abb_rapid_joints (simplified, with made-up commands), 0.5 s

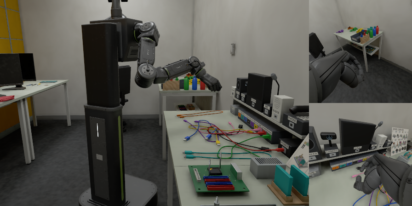R joints -46 12 53 132 8 -74 94, 178 -568 180, 45 -16 -88, -34 -94 0, 6, tips 15 26 90, 15 53 92, 5 36 63, -9 34 55, -18 33 50. L joints 120 -4 136 127 -63 -78 -111, 420 304 261, 4 -50 -87, -100 -9 0, 0, tips 15 -36 90, 16 -46 92, 5 -37 57, -8 -35 51, -18 -34 46. Torso joints 822. Base. Camera -1089 -880 404, 85 47 -22, 48 -88 -1
T_ROB_R: MoveAbsJ [-45.7,12.3,53.1,132.4,7.7,-74.1,94.1], v10, fine, tool0;
T_ROB_R: g_MoveTo 6.1;
T_ROB_R: Set_thumb [14.5,25.6,90.0];
T_ROB_R: Set_index [14.7,52.7,91.9];
T_ROB_R: Set_middle [4.9,36.1,62.6];
T_ROB_R: Set_ring [-8.5,34.1,55.0];
T_ROB_R: Set_little [-18.2,33.0,49.6];
T_ROB_L: MoveAbsJ [119.5,-3.5,136.2,127.2,-62.9,-78.1,-110.9], v10, fine, tool0;
T_ROB_L: g_MoveTo 0.0;
T_ROB_L: Set_thumb [14.5,-36.3,89.7];
T_ROB_L: Set_index [16.1,-45.7,91.6];
T_ROB_L: Set_middle [5.5,-36.6,57.5];
T_ROB_L: Set_ring [-8.4,-34.9,51.3];
T_ROB_L: Set_little [-18.3,-33.8,46.4];
Set_torso [821.9];
Set_base [0.0,0.0,0.0];

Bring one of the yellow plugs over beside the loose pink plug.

T_ROB_R: MoveAbsJ [-41.7,11.0,54.7,124.6,2.7,-74.3,97.9], v100, fine, tool0;
T_ROB_R: g_MoveTo 6.2;
T_ROB_R: Set_thumb [14.9,25.8,90.2];
T_ROB_R: Set_index [14.6,52.6,91.8];
T_ROB_R: Set_middle [4.8,36.2,62.9];
T_ROB_R: Set_ring [-8.5,34.2,55.1];
T_ROB_R: Set_little [-17.7,33.0,49.5];
T_ROB_L: MoveAbsJ [119.6,-3.5,136.2,127.2,-62.9,-78.1,-110.9], v10, fine, tool0;
T_ROB_L: Set_thumb [14.7,-38.2,88.5];
T_ROB_L: Set_index [16.5,-44.3,90.8];
T_ROB_L: Set_middle [5.5,-36.6,58.2];
T_ROB_L: Set_ring [-8.5,-35.0,51.1];
T_ROB_L: Set_little [-18.0,-33.8,46.4];
